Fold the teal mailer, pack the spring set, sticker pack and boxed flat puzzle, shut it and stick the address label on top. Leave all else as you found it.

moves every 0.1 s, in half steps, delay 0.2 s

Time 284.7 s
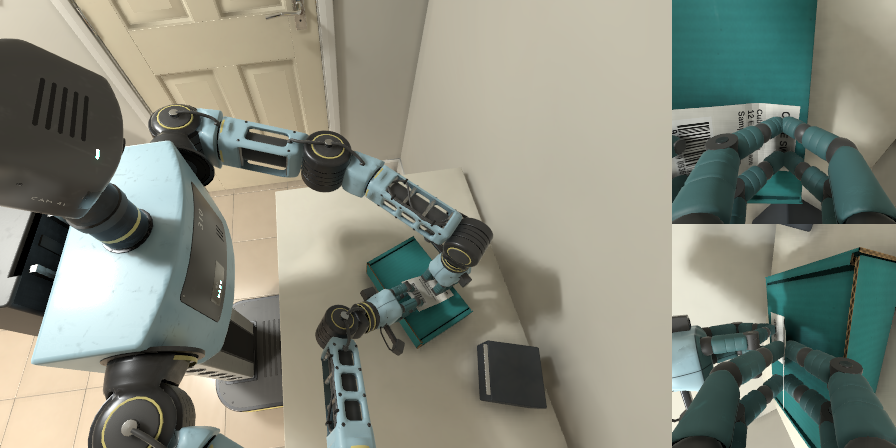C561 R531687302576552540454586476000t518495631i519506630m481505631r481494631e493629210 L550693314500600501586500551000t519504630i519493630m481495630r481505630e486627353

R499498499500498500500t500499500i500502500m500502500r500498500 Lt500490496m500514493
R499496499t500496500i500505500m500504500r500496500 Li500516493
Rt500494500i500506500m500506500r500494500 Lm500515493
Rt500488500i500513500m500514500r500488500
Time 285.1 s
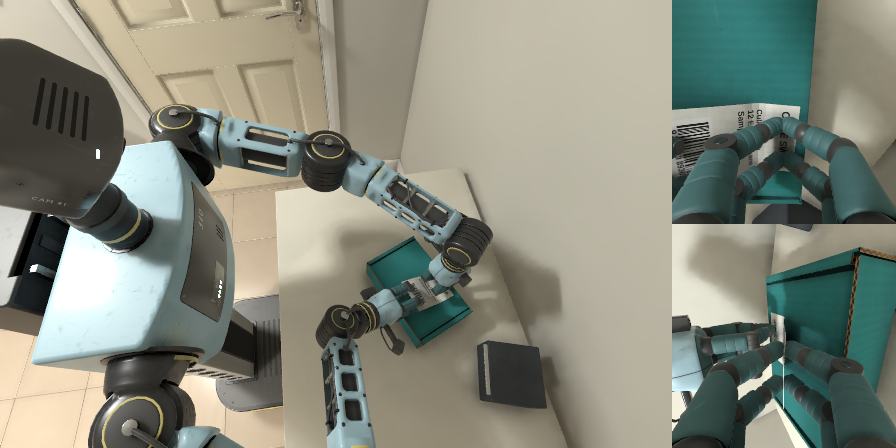C561 R531687302575552541455586476000t518494630i519507630m481506631r481492630e493629210 L550693314500600501586500551000t519504630i519493630m481494630r481505629e486627353

Rt500486501i500517500m500515500r500487501 Lt500490496r500485494
R497500497i500516500m500511500
R493500496t500495500i500511499r500495500 Li500517492r500485493
R487500493i500507499m500501500
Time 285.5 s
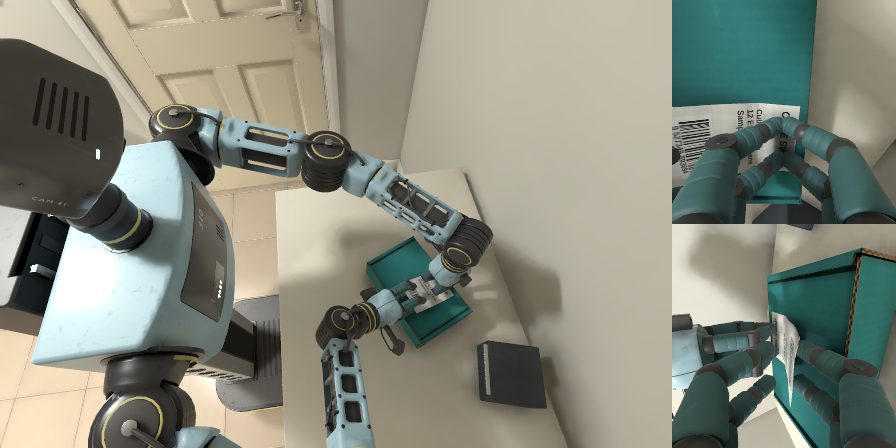C561 R531686302575552541455586475022t518482631i519520631m481518631r481482631e493628209 L550693314500600501586500551000t519504630i519493630m481494630r481505630e486627353

R483500489i500503499
R480500486t500501500i500501499m500499500r500501500
R475500485i500500499
R480500486i500499499
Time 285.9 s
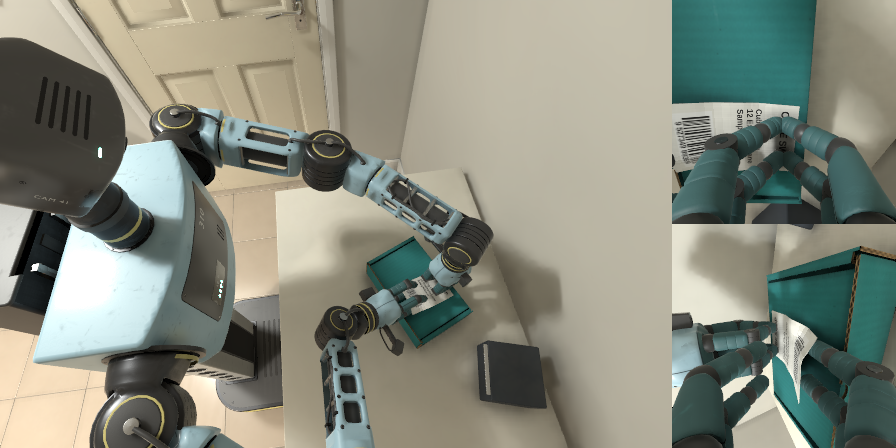C561 R531686302575551542455586476036t518477631i519529631m481523631r481477631e493629209 L550693314500600500586500551000t519503630i519493631m481494630r481505630e486627353

Ri500498499
R490500493i500498499
Ri500497500
Ri500496501
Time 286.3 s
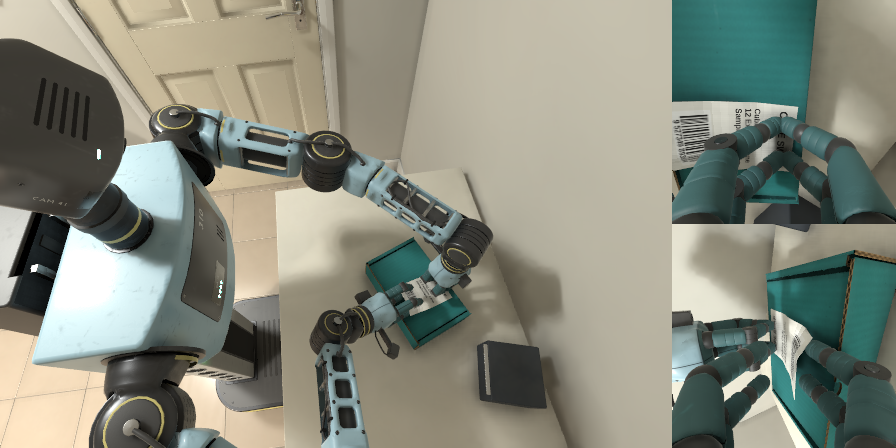C561 R528687300575551542455586476033t518478631i519527631m481523631r481478631e492629207 L550692313500600500586500551000t519503630i519493631m481494630r481505630e486627353

hold
hold
L499518507500500500500
R503502503i500499500
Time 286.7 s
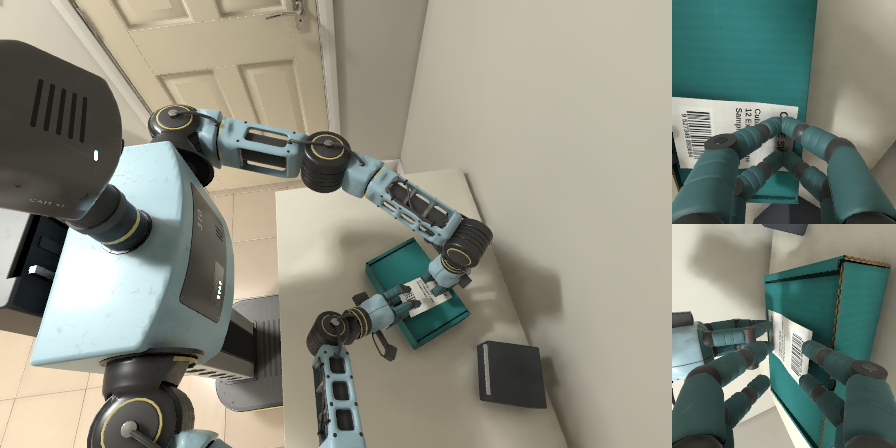C561 R527686300575551541455586475029t518478631i519524631m481523631r481478631e492629207 L550692313500600500586500551000t519503630i519493631m481494630r481505630e486627353

R504502504
hold
hold
hold
L500500503
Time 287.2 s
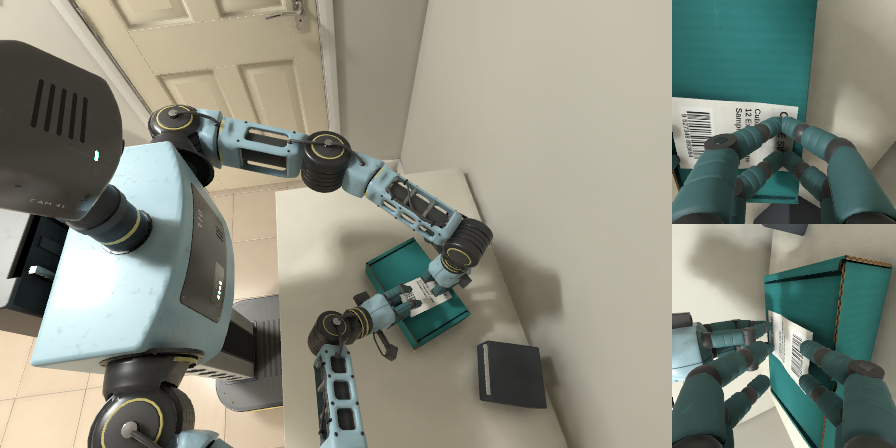C561 R528687300575552541455586475028t518478631i519522631m481523631r481478631e492629207 L550692313500600500586500551000t519503630i519493631m481494630r481505630e486627353

hold
hold
Lt500490495
hold
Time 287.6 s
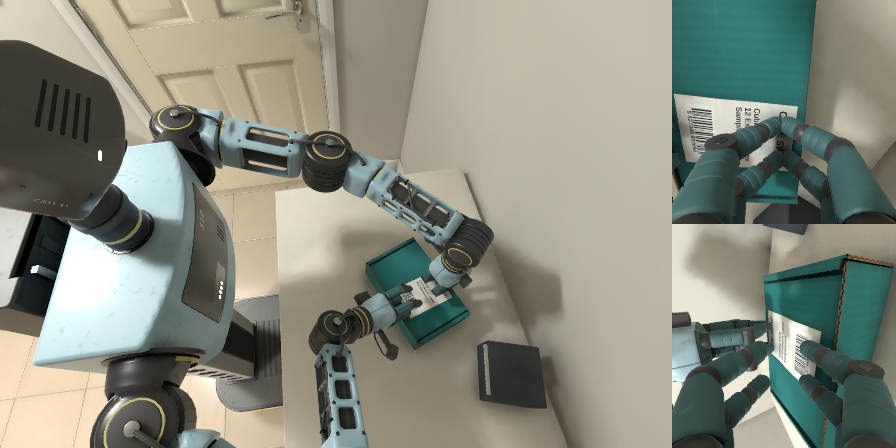C561 R528687300575552541455586475028t518478631i519522631m481523631r481478631e492629207 L550692313499600500586500551000t519503630i519493631m481494630r481505630e486627353

L496498502m500516492
hold
Lt500491495i500517492m500515492r500487493
Li500516491
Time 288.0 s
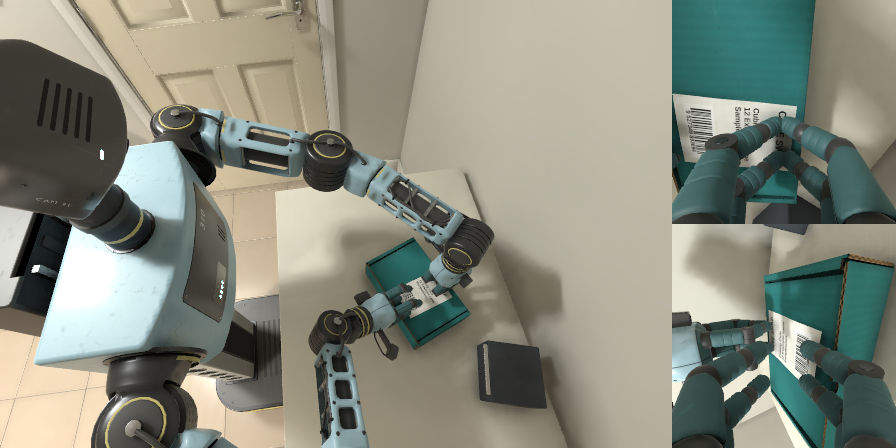C561 R528687300575552541455586475028t518478631i519522631m481523631r481478631e492629207 L550692313500600500586500551000t519503630i519493631m481494630r481505630e486627353

Lt500492495m500514492
R487500496501500499500 Lt500494496i500513493m500512493r500489494
R467500485504500493500 Lt500501498i500505496m500504497r500498497
R452500466505502489500 L494496503t500509500i500494500m500493500r500508500
R451498441508502486500 L490488502500502500500t500512501i500489501m500489501r500512501
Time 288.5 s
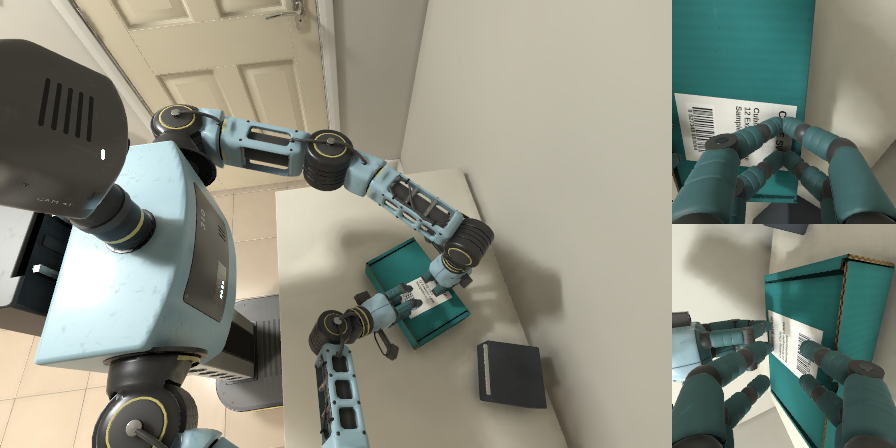C561 R528687300575551541455586476028t518478631i519522631m481523631r481478631e492629207 L550692313500600500586500551000t519504630i519494630m481494630r481505630e486627354

R475496413508502486500 L483480501500494500500
R509496388505500489500 L474474495500476500500t500504501i500494501m500494501r500505501
R538496371504498490500 L464478486499456499500m500498501
R556496361504496493500 L454488479499444499500t500499500i500501500m500501500
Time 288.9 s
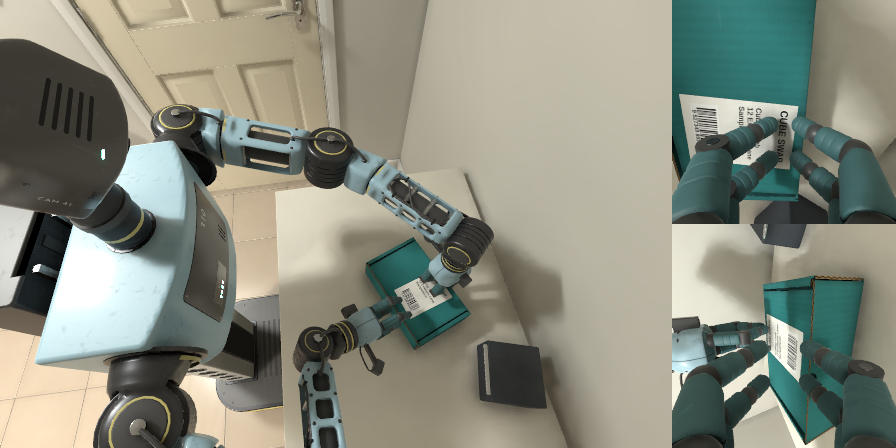C561 R521686292579545542460589479028t518478631i519522631m481522631r481478631e485631199 L549691313500600500586500551014t519516631i519485631m481485631r481515631e486626355

R560496357504496493500 L454504479500448500500m500501500r500499500
R560496357503496494500 L467522485500466500500t500499500
R553498377 L483534495m500501500r500499500
R534500420500498497500 L493536499t500499500r500499500
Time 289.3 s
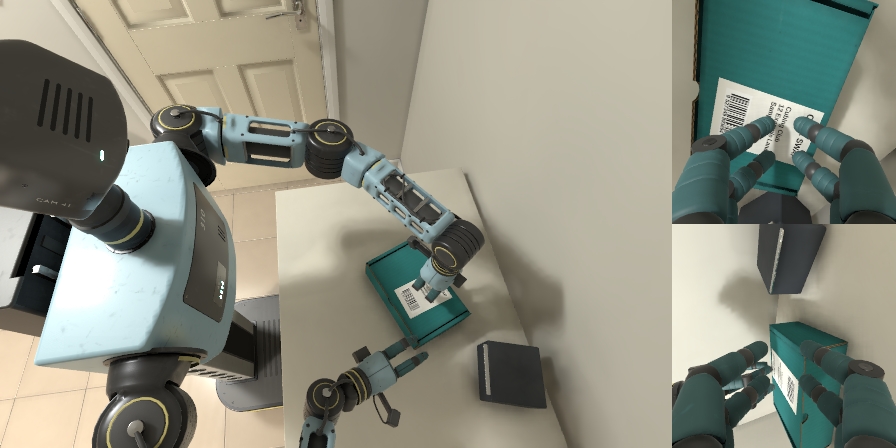C561 R529686270580540545465592481028t518478631i519522631m481523631r481478631e467624183 L543689310500600500570499572015t519516631i519484631m481484631r481516631e486627361

L497528503m500501500
R503498491 L497518503t500499500i500501500m500501500r500499500
R500500500 L497510503t500498500i500504499m500504499r500497500
L499492501500500503500t500494498i500510496m500511496r500491497
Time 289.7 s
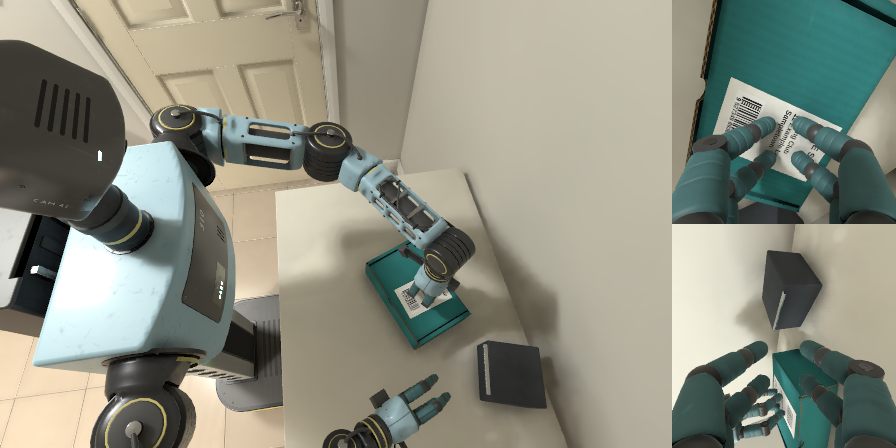C561 R536685254580538547467593481028t518478631i519522631m481523631r481478631e456620178 L541693309501600500564499576014t519515631i519485631m481485631r481515630e485629361

L490478496t500490496i500515493m500516493r500485494
L468466484t500491497i500513495m500514495
L447468475t500505502i500492503m500493503r500506503e502486521
L434482468t500506503
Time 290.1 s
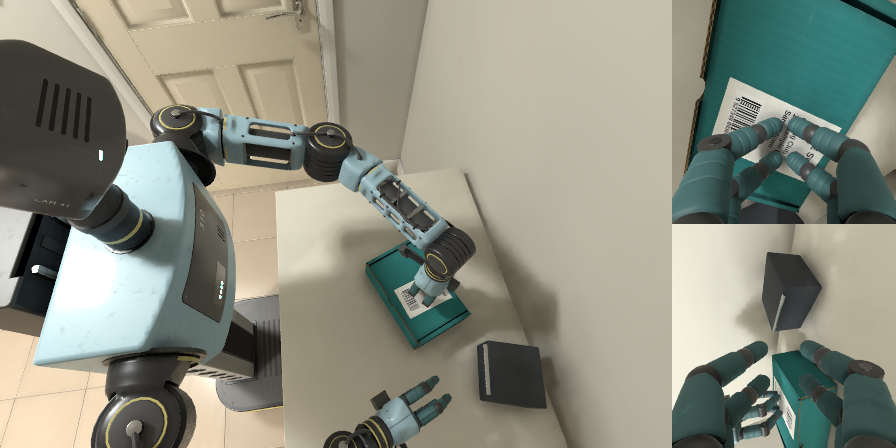C561 R536686254580538546467593481028t518478631i519522631m481523631r481478631e456620178 L541692309500600500564500576000t519509629i519493628m481493628r481508628e486629361

L440504471
L461522480i500496502
L481534491
L493536499r500501500
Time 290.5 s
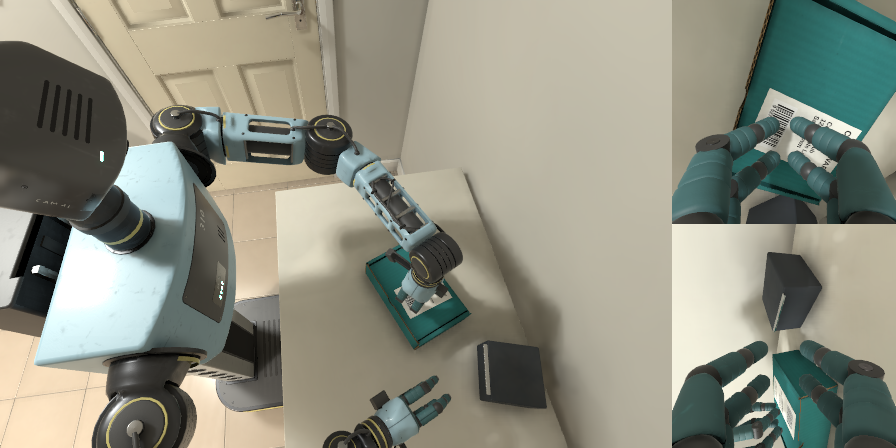C561 R536685254580538546467593481028t518478631i519522631m481523631r481478631e455620178 L533689304501600501564499576010t519513631i519487630m481488630r481512631e486627365

L496528502
hold
L496502502
L496478502
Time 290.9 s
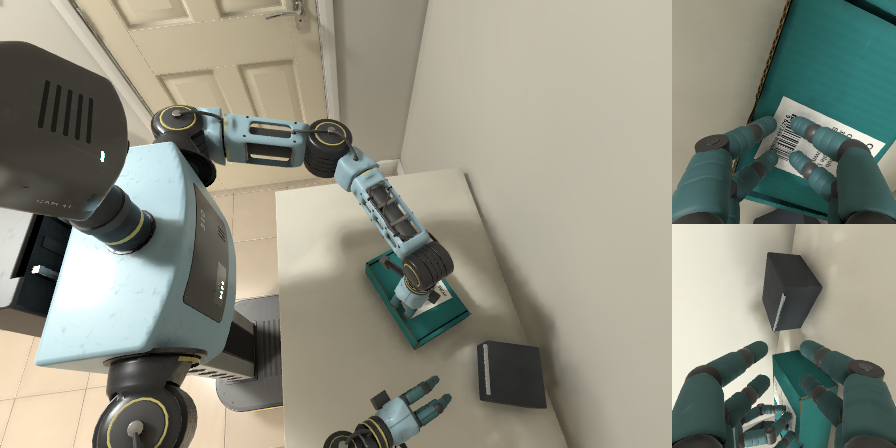C561 R536685254580538546467593481028t518478631i519522631m481523631r481478631e456620178 L531693303500600500564499577011t519513631i519486631m481487631r481513630e485630364

L497462503m500499501r500502502
L499462501r500501501
Lm500499500
L496492502
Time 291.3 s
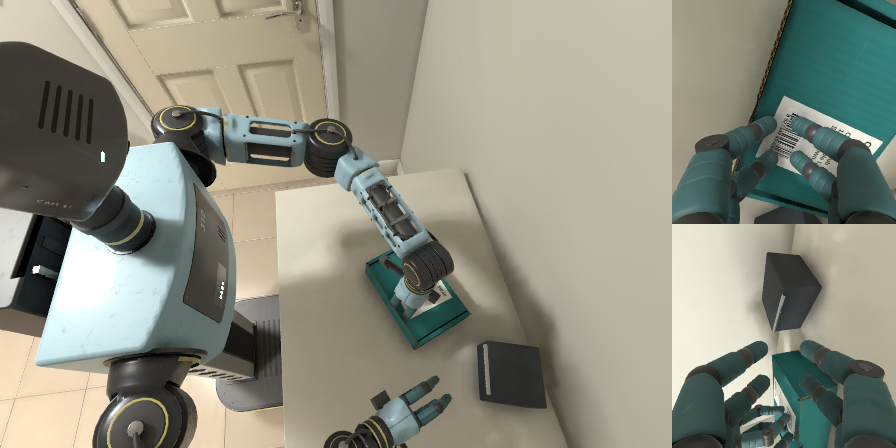C561 R536686254580538546467593481028t518478631i519522631m481523631r481478631e456620178 L530691303500600501565500576012t519514631i519486631m481487631r481514631e485629365

hold
hold
hold
hold
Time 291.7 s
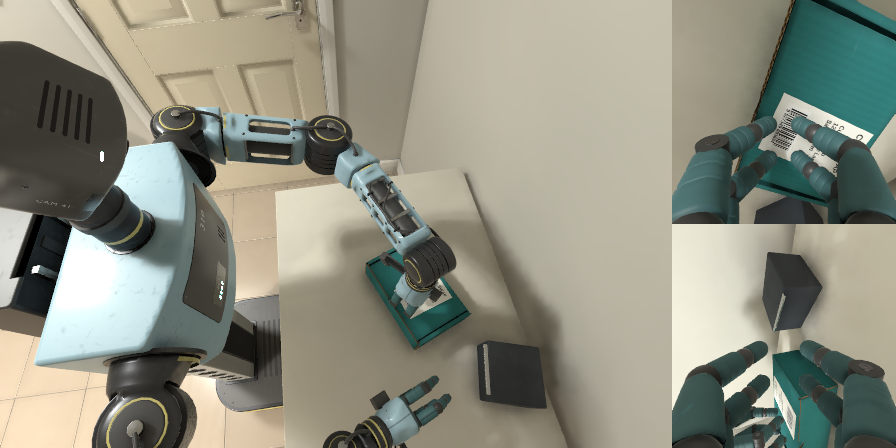C561 R536685254580538546467593481028t518478631i519522631m481523631r481478631e455620178 L530688303500600500565500576012t519514631i519486631m481486631r481515632e486628365

R496496502
L497498503
R496496502
hold
hold
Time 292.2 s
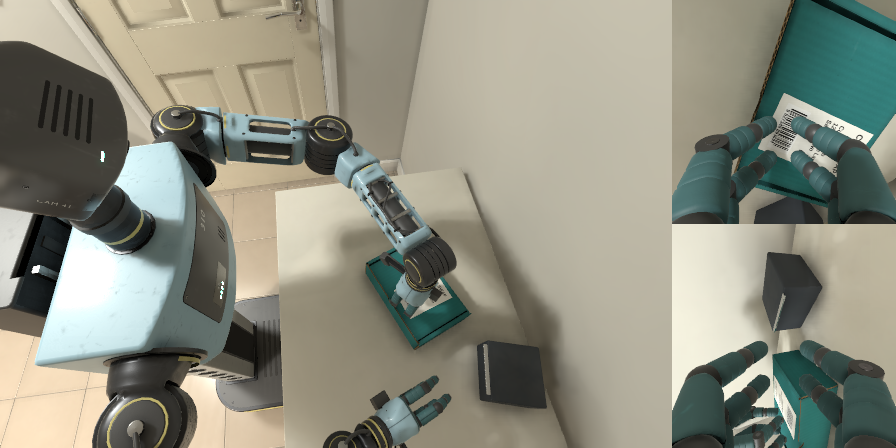C561 R536685254580538546467593481028t518478631i519522631m481523631r481478631e455620178 L530688303500600500564500576012t519514631i519486631m481486631r481515632e486628365

Rt500490500i500509500m500509500r500490500 L488462524499498499500t500509500i500491500m500491500r500509500
Rt500479500i500521500m500521500r500479500 L479432549496496499500t500521500i500479500m500479500r500521500
L465426590494492497500t500527500i500473500m500473500r500527500e482472612
Rr500487500 L453446623493490496500e463482641
L442466643490488496500e441490659
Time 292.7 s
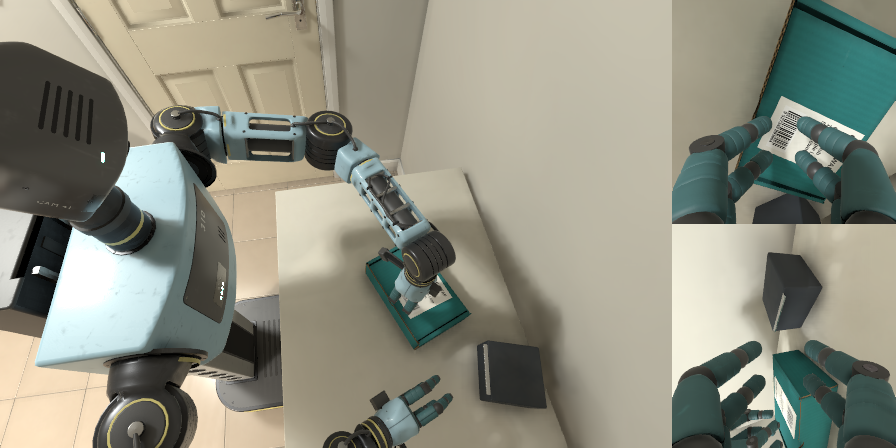C561 R536685254580538546467593481046t518468631i519530632m481530632r481470631e455620178 L529684305500600500564500577029t519523631i519478632m481478631r481523632e485626369

L438476653490486496500r500505499
L437478655491486497500
L437480655491486497500
L437480652491486497500
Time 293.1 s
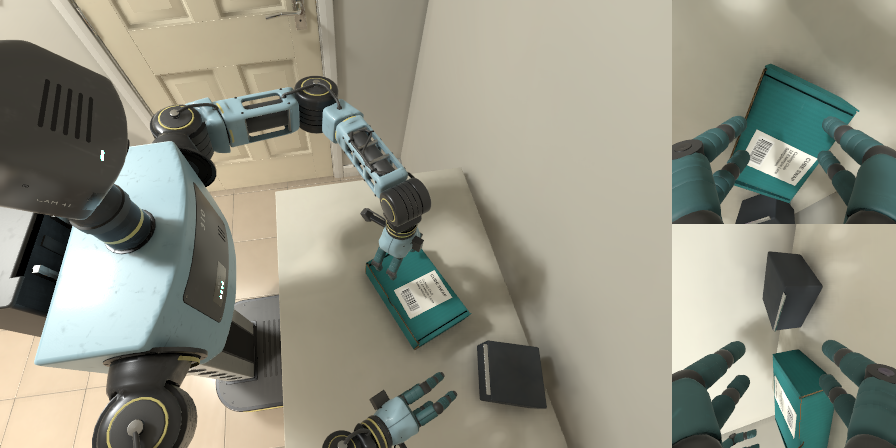C561 R536685254580538546467593481069t518457631i519543631m481543631r481458631e455620178 L522676326504600494559502581068t519543631i519458631m481458631r481542632e478624393

L441482645491488497500
L455486606
L474494560497496500500
hold
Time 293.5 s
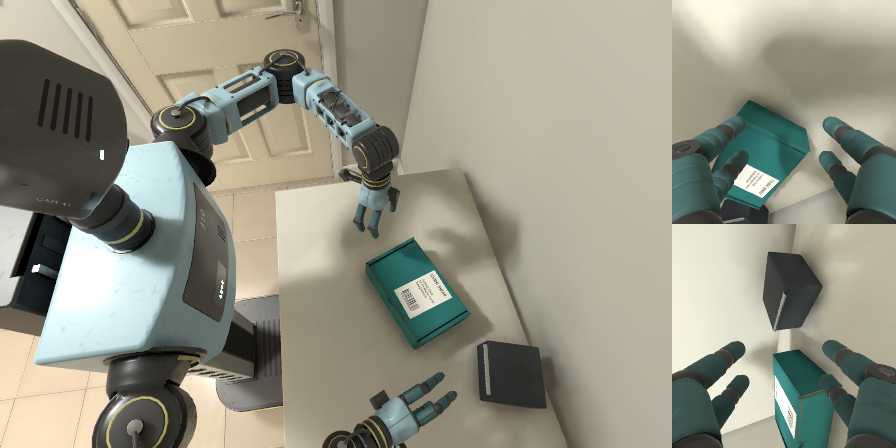C561 R536685254580538546467593481069t518457631i519543631m481543631r481457631e455620178 L512673350507599489553505585069t519543631i519457631m481457631r481543631e459623415

hold
hold
hold
hold
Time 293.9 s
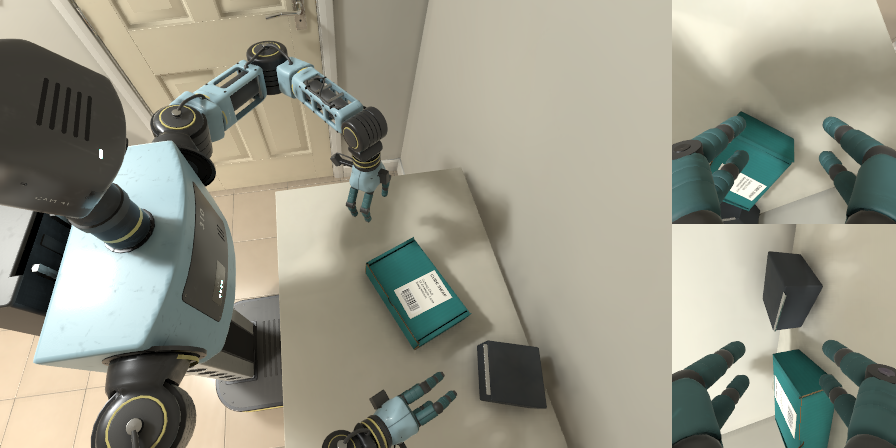C561 R536685254580538546467593481069t518457631i519543631m481543631r481457631e455620178 L509672358507599488551507586069t519543631i519457631m481457631r481543631e452622419

hold
R497498500 L497498500
hold
hold
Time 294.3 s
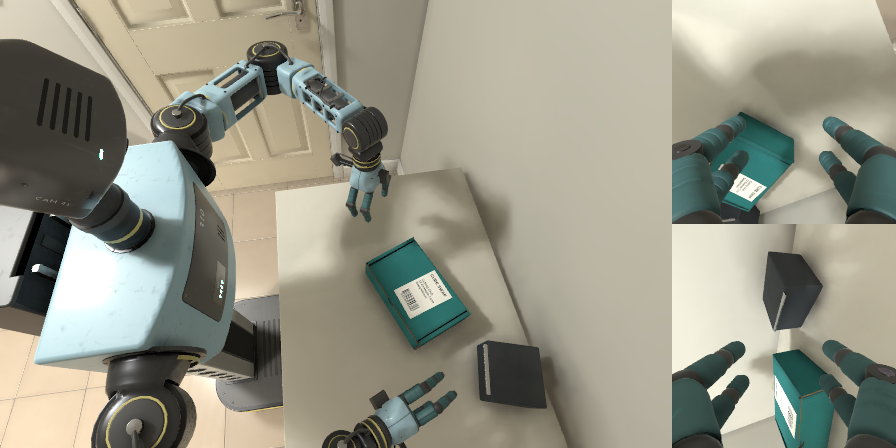C561 R536685254580538546467593481069t518457631i519543631m481543631r481457631e455620178 L509672358507599488551507586069t519543631i519457631m481457631r481543631e452622419

hold
hold
hold
hold
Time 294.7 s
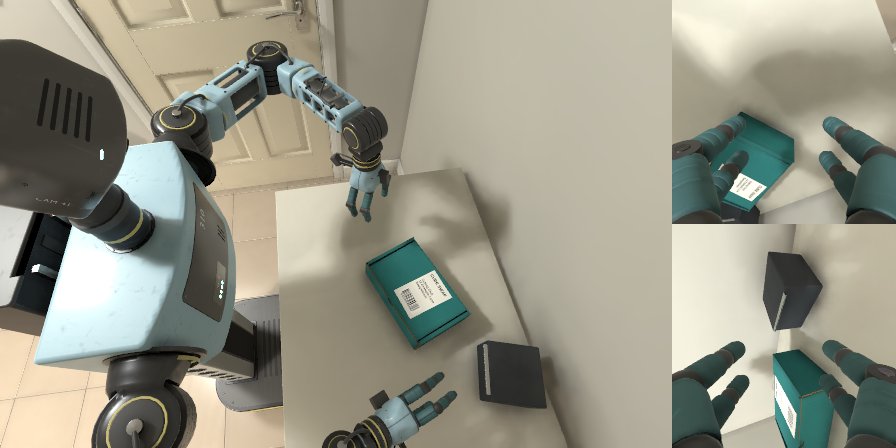C561 R536685254580538546467593481069t518457631i519543631m481543631r481457631e455620178 L509672358507599488551507586069t519543631i519457631m481457631r481543631e452622419

hold
hold
hold
hold
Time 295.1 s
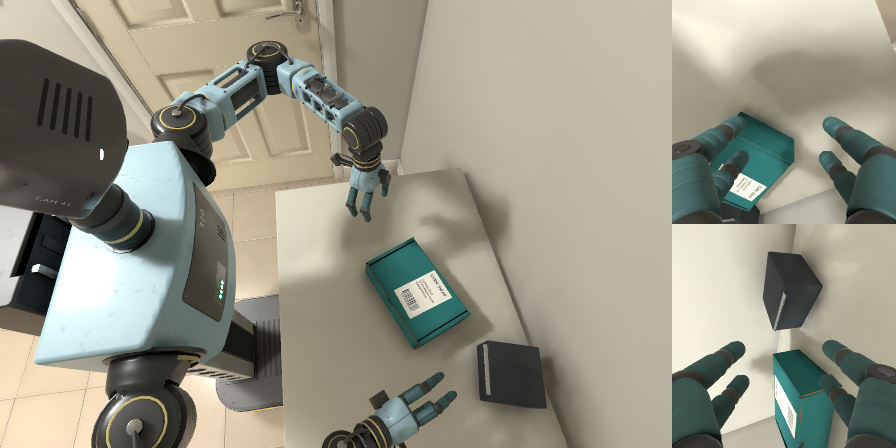C561 R536685254580538546467593481069t518457631i519543631m481543631r481457631e455620178 L509672358507599488551507586069t519543631i519457631m481457631r481543631e452622419

done
